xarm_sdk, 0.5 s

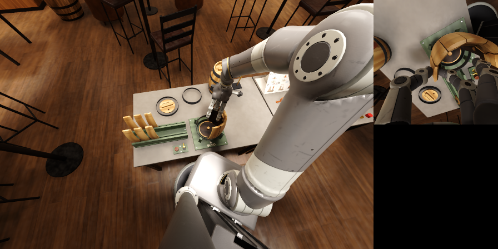R 469 225 262, -1 1 -100, -99 -15 0, 9, tips 0 -18 175, 30 94 176, 0 15 177, -30 94 176. Base. Camera -6 185 917, 37 20 -91, 47 -88 0
arm.set_servo_cartesian([468.8, 225.2, 261.5, 179.7, 0.5, -81.6])
arm.set_gripper_position(50)
arm.move_thumb(0.0, -17.7, 174.9)
arm.move_index(30.3, 94.2, 176.4)
arm.move_middle(0.0, 14.5, 177.0)
arm.move_ring(-30.3, 94.4, 175.9)
base.move(0.0, 0.0, 0.0)

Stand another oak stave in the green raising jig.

arm.set_servo_cartesian([468.0, 225.7, 253.3, 179.9, 1.0, -81.6])
arm.set_gripper_position(69)
arm.move_thumb(0.0, -19.9, 175.0)
arm.move_index(30.3, 94.3, 176.3)
arm.move_middle(0.0, 17.0, 177.1)
arm.move_ring(-30.3, 95.0, 176.0)
base.move(-0.2, 0.0, 0.0)
